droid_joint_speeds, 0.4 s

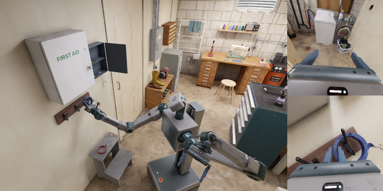R joints 62 6 74 -72 -56 74, 811 -468 1182, 50 -83 26, -69 -56 -47, 17. L joints 57 121 127 89 -82 -120, 328 516 1308, 81 45 -38, 52 -84 11, 110. Torso joints 562. Camera 694 828 2051, -29 -78 -56, -94 35 0

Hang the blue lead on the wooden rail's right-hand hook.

[-0.06, 0.02, -0.06, -0.26, 0.12, 0.31, 0.72, 0.00, -0.01, 0.00, 0.00, -0.01, 0.00, 0.00, 0.000]
